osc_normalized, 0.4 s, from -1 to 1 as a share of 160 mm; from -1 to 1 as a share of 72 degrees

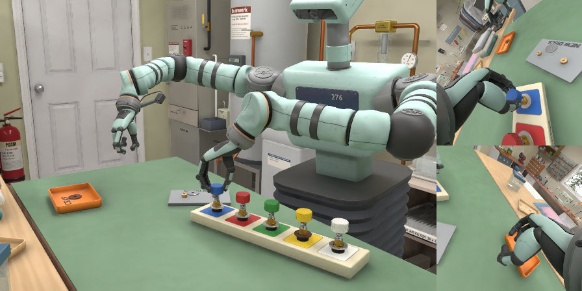R 540 -328 979, -5 17 -98, 96 29 0, 14, tips 14 20 90, 14 58 92, 6 36 62. L 504 -52 944, 0 1 -100, -59 81 1, 21, tips 14 -22 104, 20 -56 105, 6 -56 106. Base. Camera 1191 576 1263, -72 -65 -23, -67 74 0

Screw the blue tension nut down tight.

[-0.001, -0.002, 0.000, 0.000, 0.000, 0.000, 0.63, 0.000, 0.000, 0.000, 0.000, 0.000, 0.000, 0.000, 0.000, 0.000, 0.003, -0.001, 0.005, -0.003, 0.002, -0.616, 0.84, 0.000, 0.000, 0.000, 0.000, 0.000, 0.000, 0.000, 0.000, 0.000, 0.000, 0.000, 0.000]
